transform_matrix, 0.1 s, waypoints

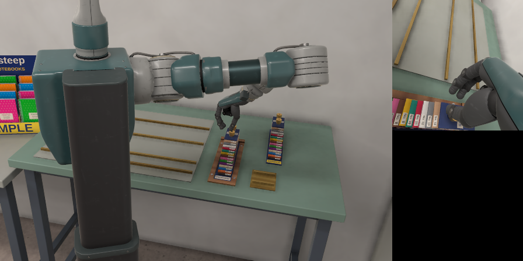R 323 -441 109, 1 0 -100, 71 71 1, 15, tips 15 32 125, 23 62 126, 6 62 126, -10 40 66, -22 39 60. Base. Camera -854 7 768, 84 -24 -48, -25 -97 4
matrix: -0.707 0.708 0.008 0.323 0.708 0.707 0.000 -0.441 -0.006 0.006 -1.000 0.109; gripper: 0.015; thumb: 0.015 0.032 0.125; index: 0.023 0.062 0.126; middle: 0.006 0.062 0.126; ring: -0.010 0.040 0.066; little: -0.022 0.039 0.060
base: 0.000 0.000 0.000

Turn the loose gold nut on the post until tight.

matrix: -0.708 0.706 0.008 0.304 0.706 0.708 0.007 -0.449 -0.001 0.010 -1.000 0.108; gripper: 0.045; thumb: 0.015 0.015 0.125; index: 0.023 0.079 0.126; middle: 0.006 0.079 0.126; little: -0.021 0.039 0.059
base: 0.000 -0.001 0.000
